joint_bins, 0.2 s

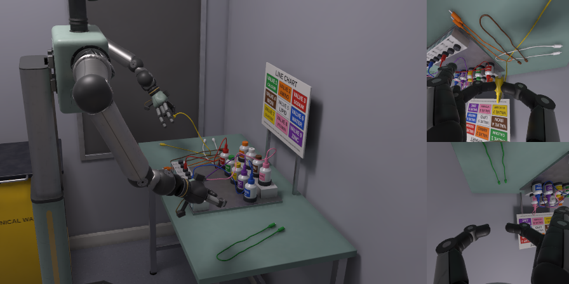R joints 40 102 -106 112 35 5 -16, 422 -505 228, 86 20 -47, -23 97 -1, 24, tips 0 -22 129, 23 99 132, 0 20 131, -23 102 129. L joints 67 87 -99 122 -23 -11 -13, 483 321 212, 52 -36 -78, 57 82 0, 6, tips 0 14 128, 23 -78 145, 0 -10 130, -23 -79 145. Torso joints 929. Base. Camera -59 -1771 993, 31 87 -39, 95 -32 3

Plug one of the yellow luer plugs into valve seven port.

128 128 128 128 128 128 128 48 128 128 128 128 128 128 128 128 128 128 128 128 127 130 133 121 149 153 116 0 128 127 128 128 128 128 128 129 128 128 129 129 128 128 128 128
